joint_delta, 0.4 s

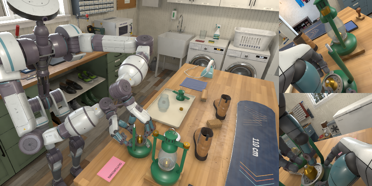R joints 47 8 -59 106 -37 -96 139, 698 99 54, 81 32 -49, 36 -93 0, 32, tips 27 22 153, 25 95 155, 9 54 91. L joints 112 39 -104 108 51 -82 100, 738 118 114, 0 0 -100, -92 -40 0, 38, tips 21 -29 153, 33 -87 154, 9 -88 154. Torso joints 509. Base. Camera 1193 -442 772, -56 66 -50, 75 66 4

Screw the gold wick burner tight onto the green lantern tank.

R498498504491512502500501t494499500i496500500m500500500 L497493501491503488512501t500500500i501499501m500500500 T499 B500500500
